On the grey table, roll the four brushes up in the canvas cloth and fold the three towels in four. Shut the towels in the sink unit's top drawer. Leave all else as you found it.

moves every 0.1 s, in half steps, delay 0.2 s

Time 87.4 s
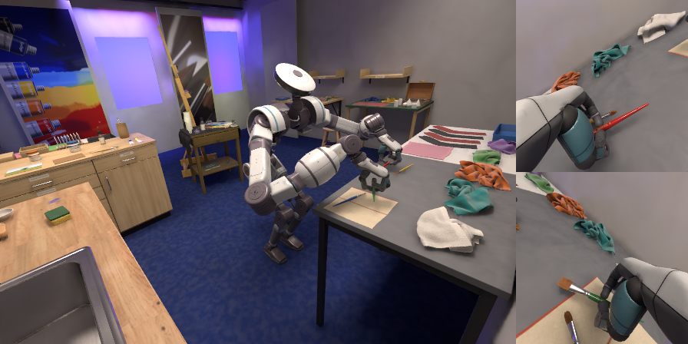C524 R621641477500600500587500451000t525543633i528571635m509555581e493633467 L678642554500600500430500571000t524458633i527430635m509445581e687628677

R462504499500524500500
R462506499500524502500e476496500
R462506499500522502500
R464506501500522502500
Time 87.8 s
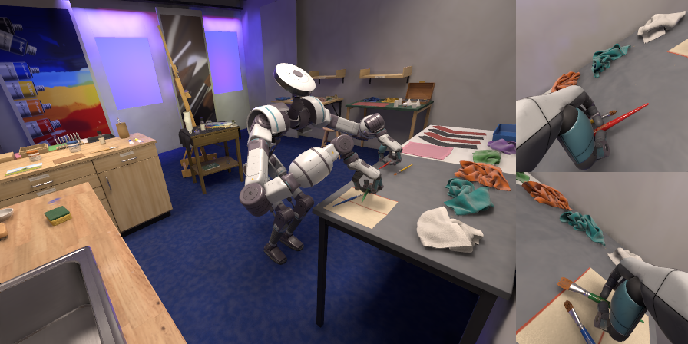C524 R614641477501600500579500438000t525543633i528571635m509555581e489633468 L678642554500600500430500571000t524458633i527430635m509445581e687628677

R466506500500520500500
R472506502500518500500
R480506501500514502500
R488502501500508502500
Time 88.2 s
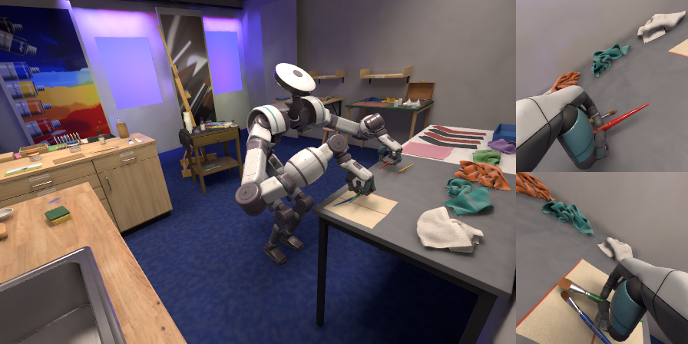C524 R606643477500600500568499427000t525543633i528571635m509555581e484633468 L678642554500600500430500571000t524458633i527430635m509445581e687628677

R494502500
hold
hold
hold
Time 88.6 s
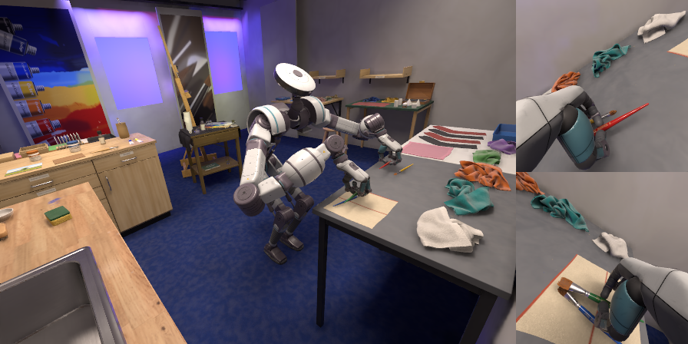C524 R603643477500600500563500422000t525543633i528571635m509555581e483633469 L678642554500600500429500571000t524458633i527430635m509445581e687628677

R500504502500502500500
R498508502500504500500
R498514502500506500500
R498516502500508500500
R498520504502508500500
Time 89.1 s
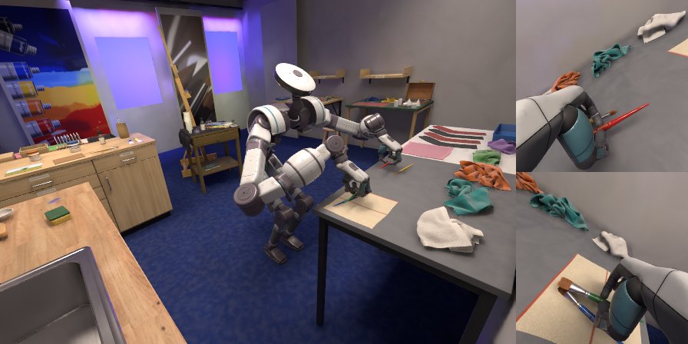C524 R603644477500600500562500421000t525543633i528571635m509555581e483634469 L678642554500600500429500571000t524458633i527430635m509445581e687628677

R498520504500508500500
R498516502500506500500
R500510502500504500500
hold
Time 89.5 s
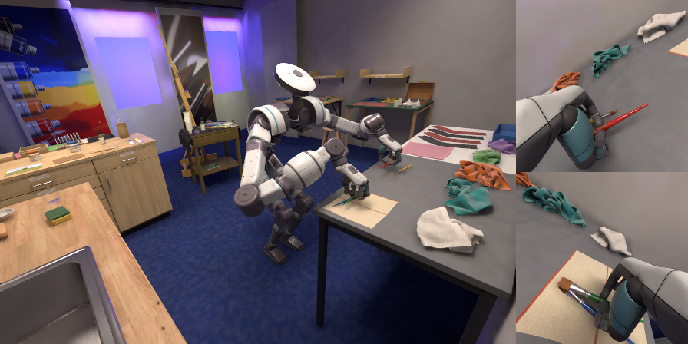C524 R602648478500600500557500418000t525543633i528571635m509555581e483636470 L678642554500600500430500571000t524458633i527430635m509445581e687628677

R500502500500502500500
hold
hold
Rt500502500
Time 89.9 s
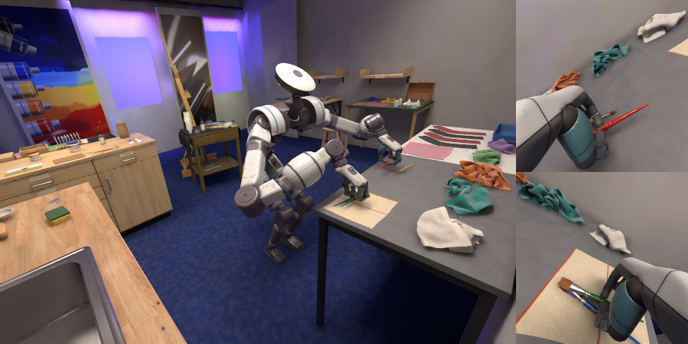C524 R602649478500600500555500417000t525543633i528571635m509555581e483637471 L678642554500600500429500571000t524458633i527430635m509445581e687628677

Rt500501500i500499500
Rt500499500i500501500
hold
Rt500499500i500501500
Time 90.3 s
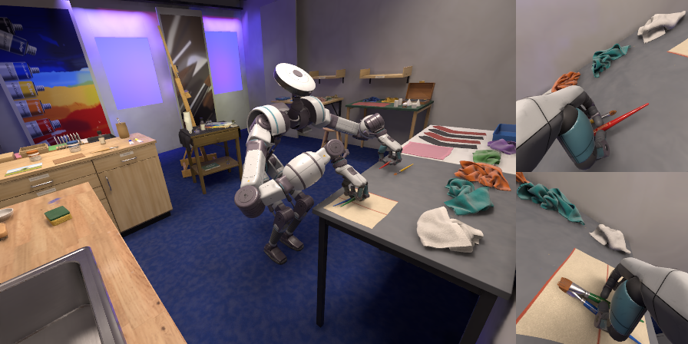C524 R602650478500600500555500417000t525543633i527571635m509555581e483637471 L678642554500600500429500571000t524458633i527430635m509445581e687628677

Rt500498500i500502500
Rt500496500i499505500m500499503
Rt500493500i499508500m500499507
Ri499507500m500499509
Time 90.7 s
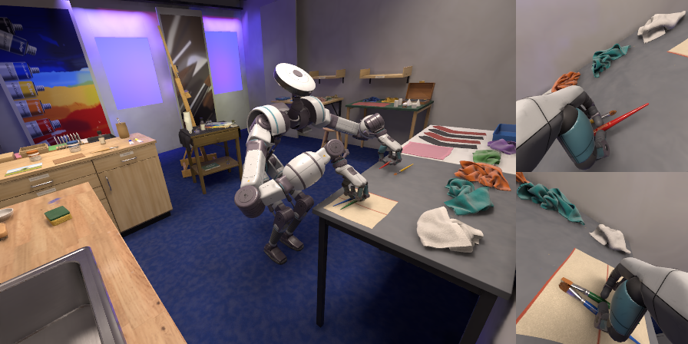C524 R602649478500600500555500417001t524542633i527572635m509555581e483637471 L678642554500600500429500571000t524458633i527430635m509445581e687628677

Rm500500507
Rm500500504
Rm500501502
Rm500500502
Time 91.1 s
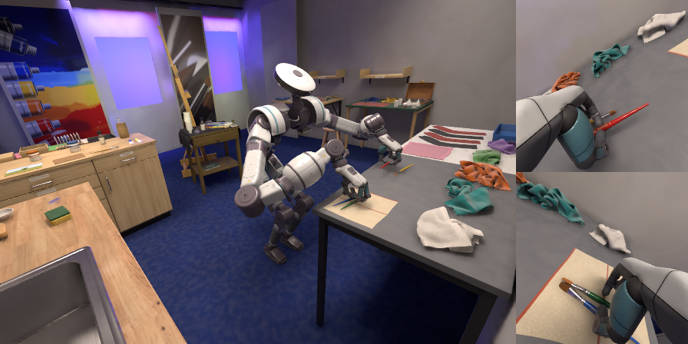C524 R602649478500600500555500417012t524535633i526581635m509554591e483637471 L678642554500600500429500571000t524458633i527430635m509445581e687628677

Rm500500501 Lt502497499i500503499
hold
R500498500
R500488500
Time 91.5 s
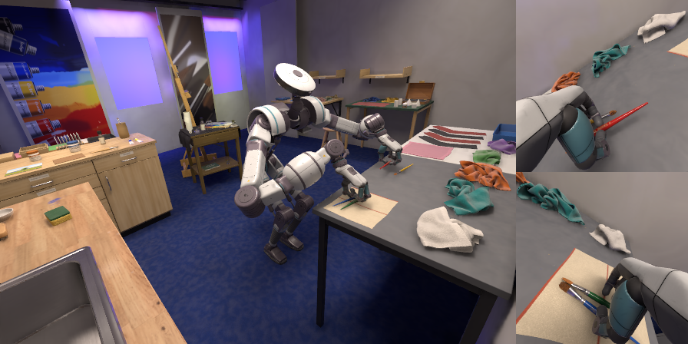C524 R602649478500600500555500417012t524535633i526581635m509554593e483637471 L678642554500600500429500571000t525458634i527430635m509445581e687628677

R500474500
R498456500500498500500e509478485 Lt500496499
R492442495500494500500
R470440478500486500500
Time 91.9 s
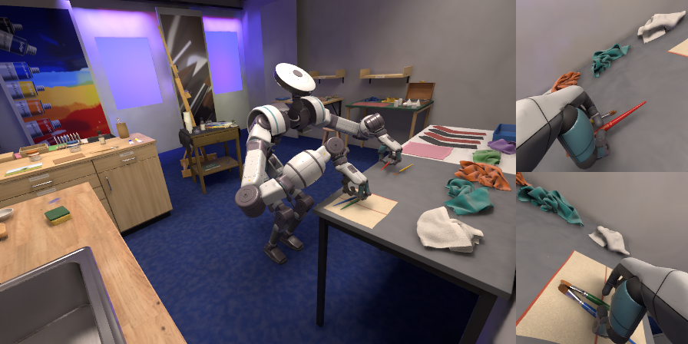C524 R602645478500600500556500417012t524535633i526581635m509554593e484635469 L678642554500600500429500571000t526457633i527430635m509445581e687628677

R447448460500480500500
R430462447500480500500
R424472442500482500500
R424480440500482500500e380440519
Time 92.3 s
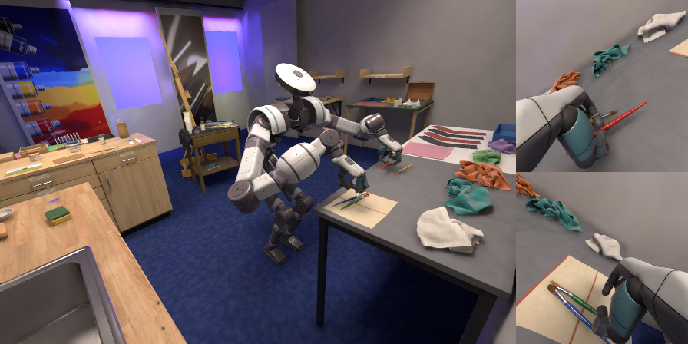C524 R592634471500600500565500424012t524535633i526581635m509554593e472626468 L678642554500600500430500571000t525456634i527430635m509445581e687628677

R424484440500482500500
R424486438500484500500
R424488438500486500500
R424492438500486500500
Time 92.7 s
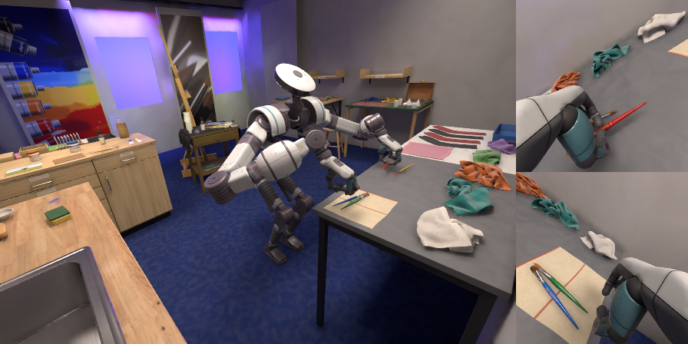C524 R578631460500600500573500432012t524535633i526581635m509554593e453617471 L678642554500600500430500571000t525456634i527430635m509445581e687628677

R426494440500486500500
R434494447500488500500
R445496454500490500500
R460498465500494500500 Li501504498
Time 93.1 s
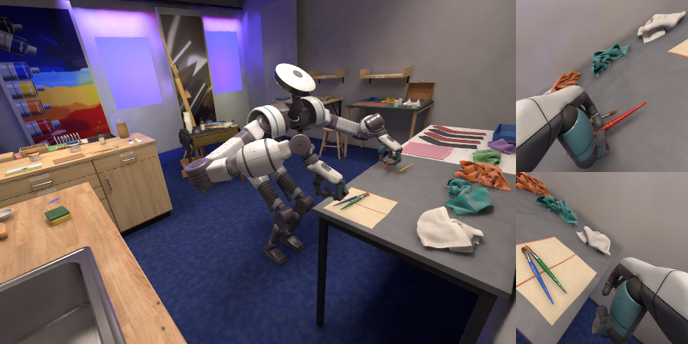C524 R561629446500600500580500441012t524535633i526581635m509554593e429599481 L678642554500600500430500571000t525456634i527430635m509445581e687628677

R474500476500496500500
R485500489
hold
R500500500
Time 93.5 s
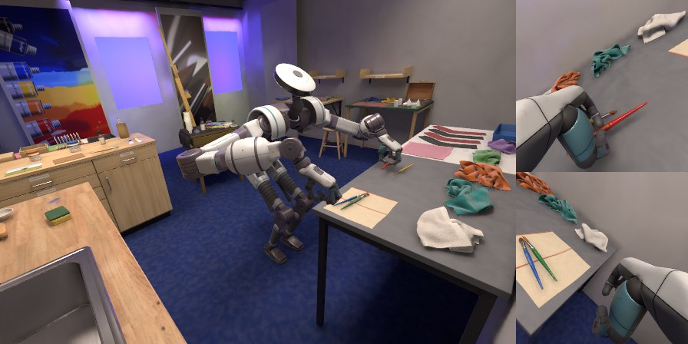C524 R555628441500600500583500444012t524535633i526581635m509554593e423591485 L678642554500600500430500571000t525456634i527430635m509445581e687628677

hold
hold
hold
L494498496
L489496487
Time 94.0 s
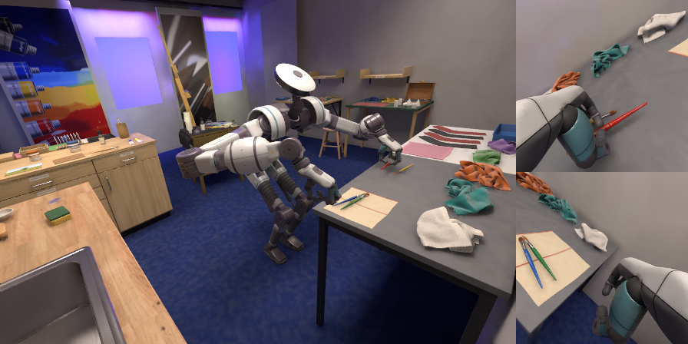C524 R555628441500600500582500443012t524535633i526581635m509554593e423591485 L678642554500600500430500571000t525456634i527430635m509445581e687628677

L480496476500502500500
L470494468
L461494461
L457492455
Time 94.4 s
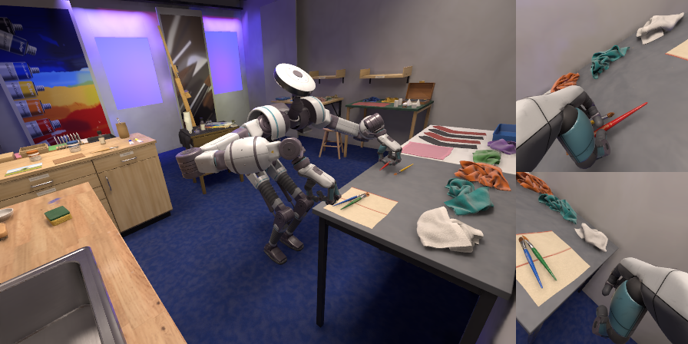C524 R555628441500600500582500443012t524535633i526581635m509554593e423591485 L675641551500600500430500571000t525456634i527430635m509445581e688631670

L453492452500502500500
L453492450e500518420
L453492450e500514420
L455494453500502500500e505496426
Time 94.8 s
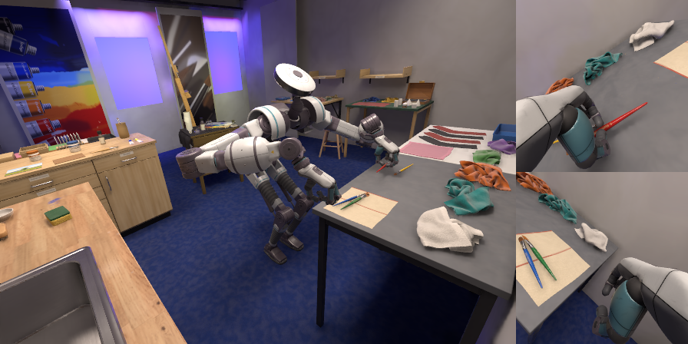C524 R555628441500600500582500443012t524535633i526581635m509554593e423591485 L667640543500600500430500572000t525456634i527430635m509445581e688636658

L455496453e509484430
L455494451e515470435
L453494450500502500500e517458435
L453496450e518454439
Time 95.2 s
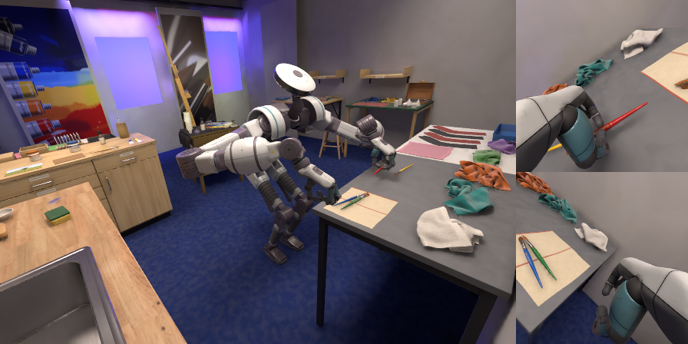C524 R555628441500600500582500443012t524535633i526581635m509554593e423591485 L656639531500600500431500573000t525456634i527430635m509445581e690634638

L453498450e511462437
L455498453t499497499e507464436
L455498451e505466436
L455498451498502502500e502460438
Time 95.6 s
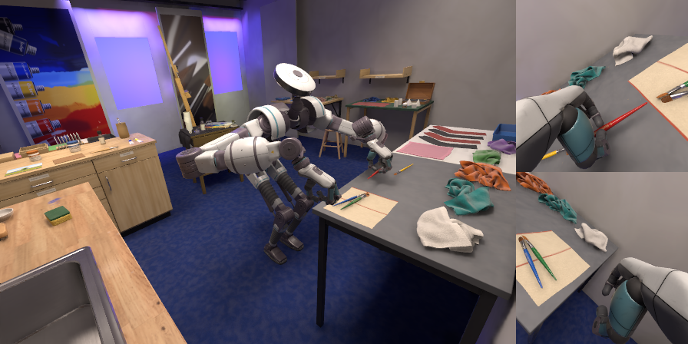C524 R555628441500600500582500443012t524535633i526581635m509554593e423591485 L646638521500600501432500573000t525456634i527430635m509445581e692625624

L453500450e495474437
L455500451500502500500e493472435
L455502451500502500500e493468435
L455502451e487478437
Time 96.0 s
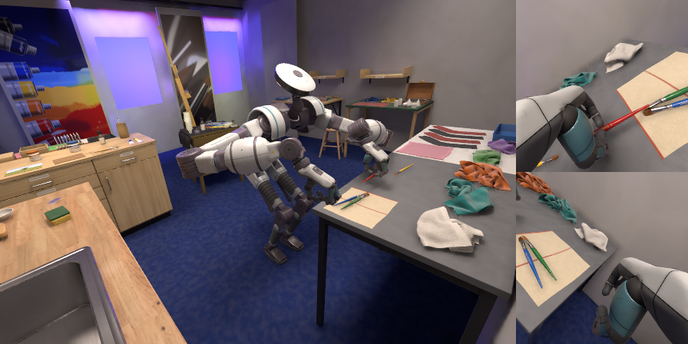C524 R555628441500600500582500443012t524535633i526581635m509554593e423591485 L638638512500600500432500574000t525456634i527430635m509445581e692620614

L455504451e478496438
L455504451500502500500e480482438
L455504451e484466439
L455504451498502500500e480474442
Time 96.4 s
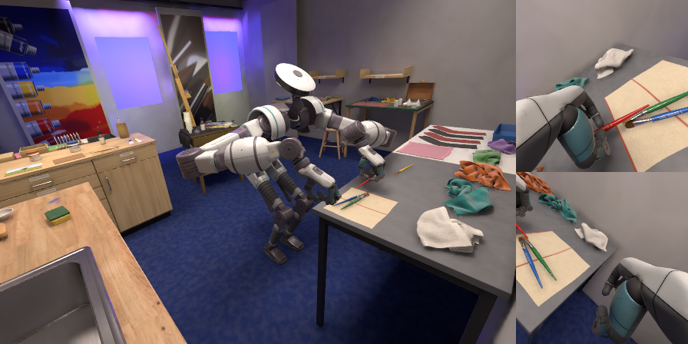C524 R555628441500600500582500443012t524535633i526581635m509554593e423591485 L629638501500600500433500574000t525456634i527430635m509445581e689616600

L455506451e474494444
L455506451e468504444
L456508449500502500500e466504443
L457508451e466502447
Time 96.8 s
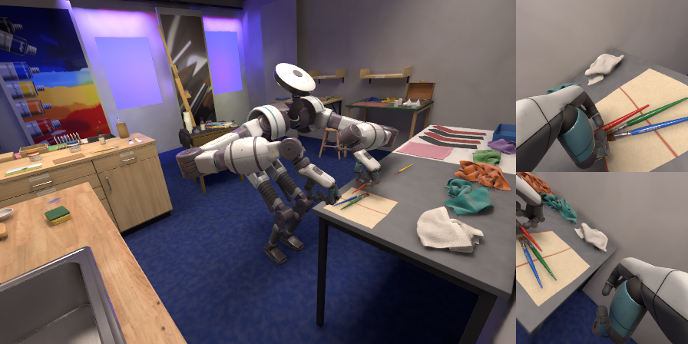C524 R555628441500600500582500443012t524535633i526581635m509554593e423591485 L619639491500600500434500575000t525456634i527430635m509445581e684611588

L461508457e469504456
L469506464e475504464
L478504472498502500500e482502475
L485504483e489502485
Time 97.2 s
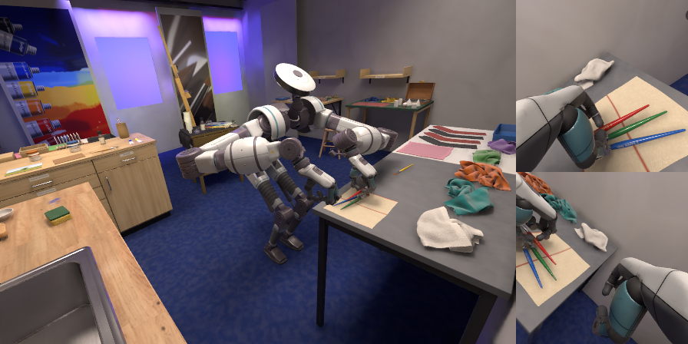C524 R555628441500600500582500443012t524535633i526581635m509554593e423591485 L610641480500600501434500575000t525456634i527430635m509445581e675612574

L491500491
hold
hold
hold
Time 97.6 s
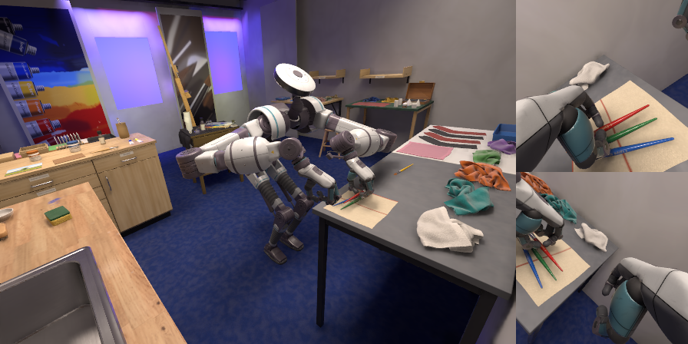C524 R555628441500600500582500443012t524535633i526581635m509554593e423591485 L607642477500600500435500576000t525456634i527430635m509445581e674612572

L502504500
L502508498
L502516496
L502520496500502500500
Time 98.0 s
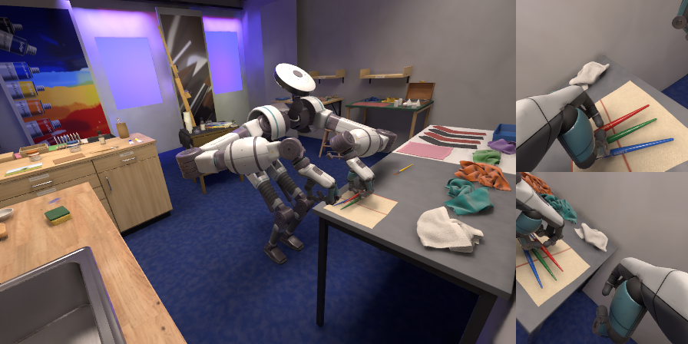C524 R555628441500600500582500443012t524535633i526581635m509554593e423591485 L607643477500600500435500576000t525456634i527430635m509445581e674613572

L504522496
L504522496
L502518496500502502500
L502512496
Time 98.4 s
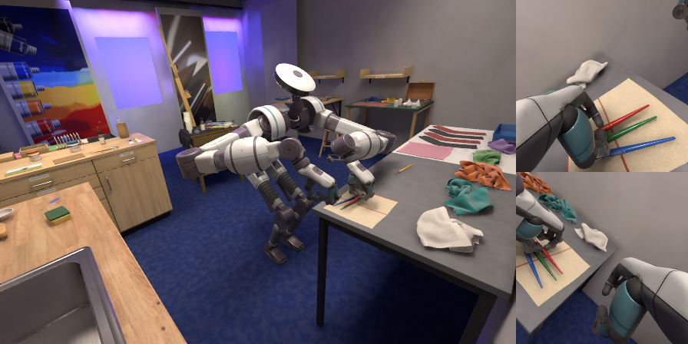C524 R555628441500600500582500443012t524535633i526581635m509554593e423591485 L608646476500600500436500577000t525456634i527430635m509445581e674614573

L502504498
hold
hold
Lt500499499i500502499
Lt500499500i500501500
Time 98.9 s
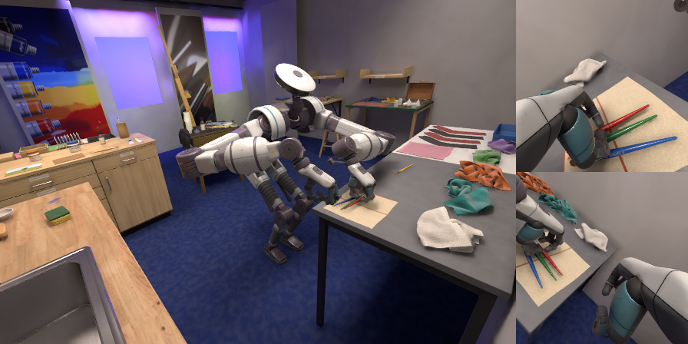C524 R555628441500600500582500443012t524535633i526581635m509554593e423591485 L608648475499600500436500577000t525456634i527430635m509445581e674616574

Lt500501500i500499500
hold
Lt500502500i500498500
Lt500502500i500498500m500500501
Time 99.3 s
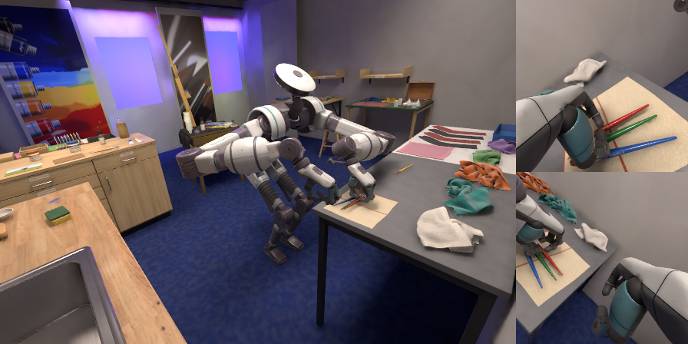C524 R555628441500600500582500443012t524535633i526581635m509554593e423591485 L608648475499600500436500577000t525457634i527429636m509445581e674616574

Lt500505500i499494500m500501506
Lt500507500i499491500m500501508
Lm500500507
Lt500503500m500500506
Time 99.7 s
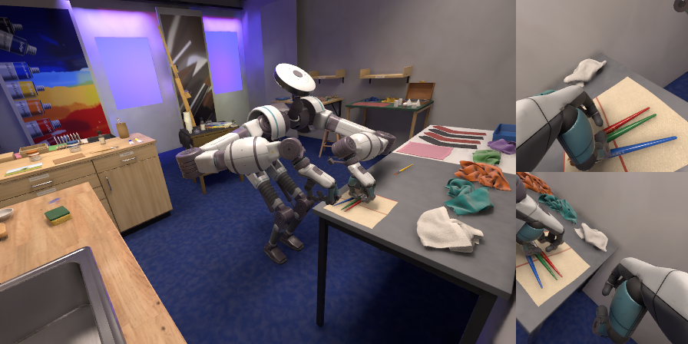C524 R555628441500600500582500443012t524535633i526581635m509554593e423591485 L608648475499600500436500577005t524461634i527425636m509446585e674616574

hold
hold
hold
hold
L500488500
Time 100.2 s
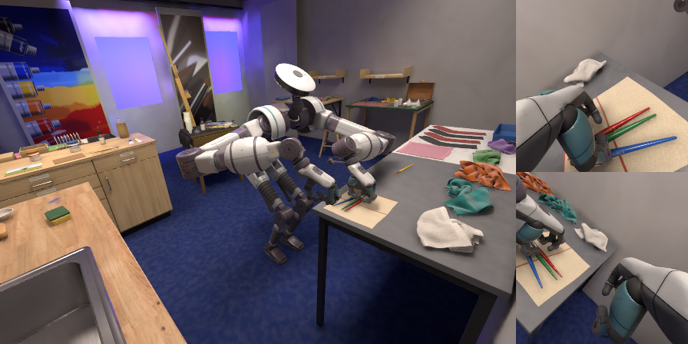C524 R555628441500600500582500443012t524535633i526581635m509554593e423591485 L608648475499600500436500577012t524465634i526419636m509446592e674616574

L500474500m500500501e502480494
L506456504
L515446513
L538452533500502500500
L561466551e546482559
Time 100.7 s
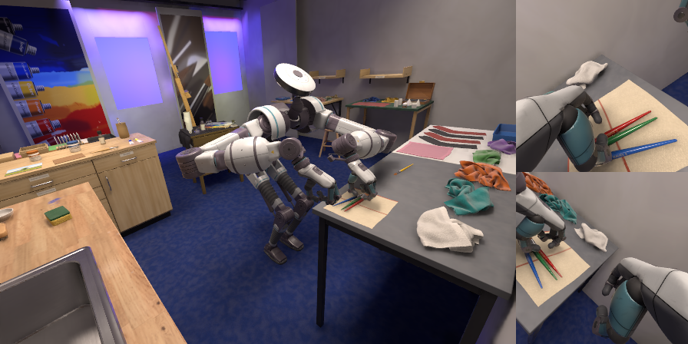C524 R555628441500600500582500443012t524535633i526581635m509554593e423591485 L608643475500600500436500577012t524465634i526419636m509446593e674613573

L576480564500502500500e556486582
L577484566e554488588
L577490566502502500500e549492592
L578492564e545494596
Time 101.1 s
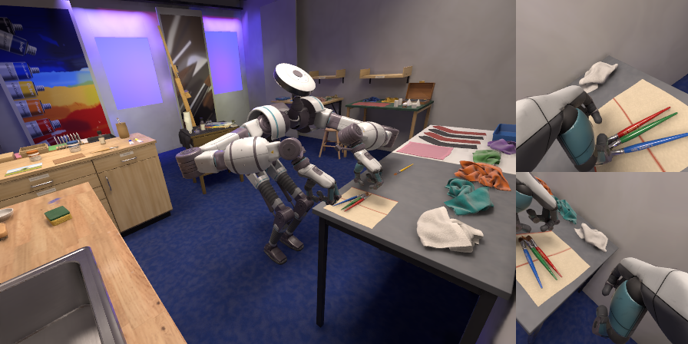C524 R555628441500600500582500443012t524535633i526581635m509554593e423591485 L619636485500600499437500578012t524465634i526419636m509446593e683609584

L578494564e541494599
L577494566500502500500e535492601
L577496566e533492605
L577500566e528490608
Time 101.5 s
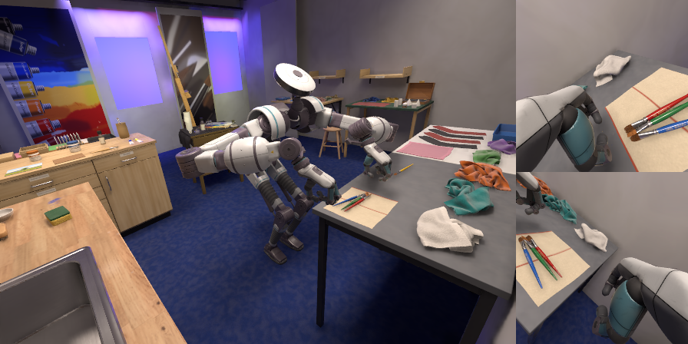C524 R555628441500600500582500443012t524535633i526581635m509554593e423590485 L637633500500600500438500579012t524465634i526419636m509446593e694607610

L578500564e522488608
L578502564502502500500e516488607
L577504566502504500500e512488611
L577504566e506486611
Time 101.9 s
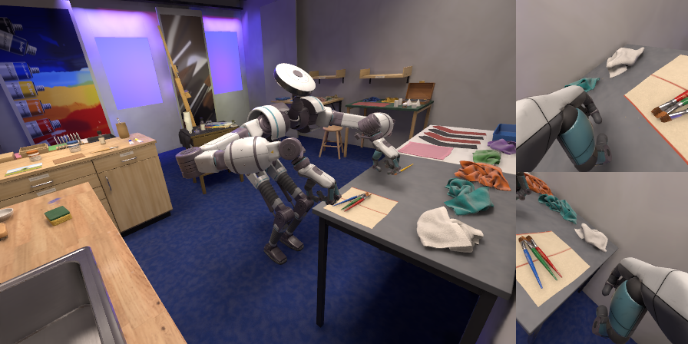C524 R555628441500600500582500443012t524535633i526581635m509554593e423591485 L652633512500600499439501579012t524465634i526419636m509446593e699606627

L577508566500502500500e500486612
L578508564e496484610
L578512564500502502500e490482606
L576514564e486480603
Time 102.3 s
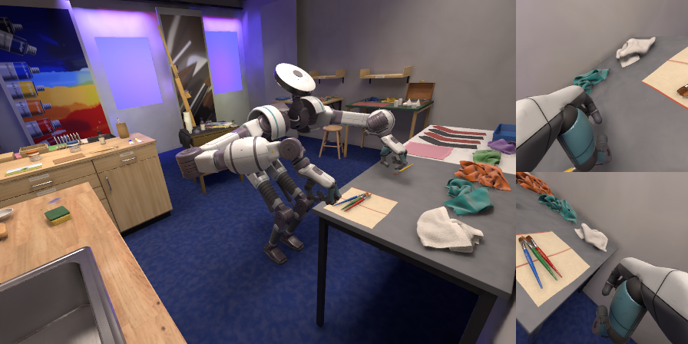C524 R555628441500600500582500443012t524535633i526581635m509554593e423590485 L670635527500600500441500581012t524465634i526419636m509446593e700602656

L578514564500502500500e483478599
L576516564e479480591
L566518555500502500500e480480579
L557516546
